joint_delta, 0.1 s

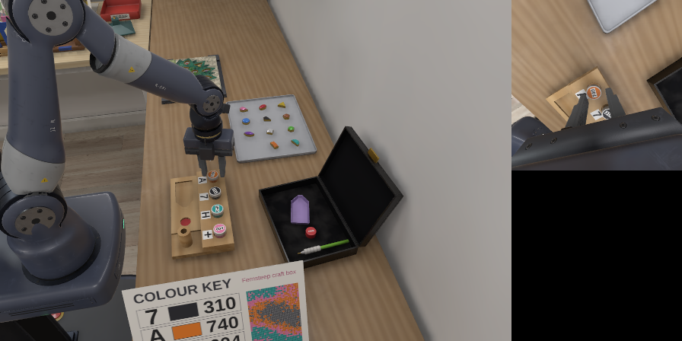R joints -24 30 102 0 48 -51, 411 156 65, 0 0 -100, 97 -26 0, 35. Torso joints 429. Base. Camera 411 -554 758, 11 70 -70, 98 -17 -2

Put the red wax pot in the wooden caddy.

R537510461500531463500 B500500500
